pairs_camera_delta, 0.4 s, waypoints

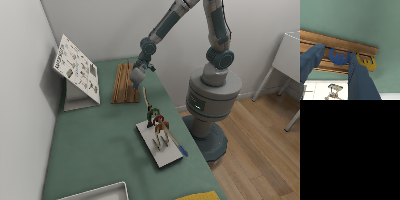R -87 -78 987, -31 78 54, 4 57 -82, 60. Camera 649, 0 -75 -66

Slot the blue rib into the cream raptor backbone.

position x=+0 y=+0 z=-1 rotation rx=+0.1 ry=-0.1 rz=+0.2 grip=-14
